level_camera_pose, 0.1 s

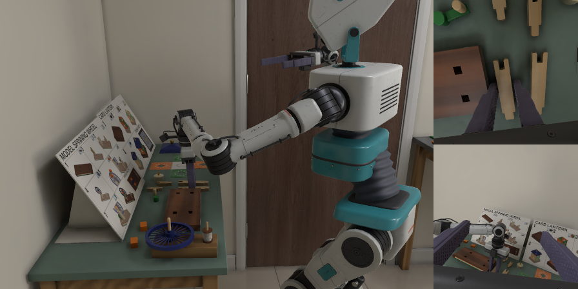R 209 163 1468, -90 7 -44, -44 2 90, 128. L -100 582 1297, 5 100 0, -3 0 100, 30. Base. Camera 1354, -1 31 95, 100 2 0
R552541617410507456456502590128 L475645574505600500497500600030 B500500500

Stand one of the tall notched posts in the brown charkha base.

L475645574505600500497500600000
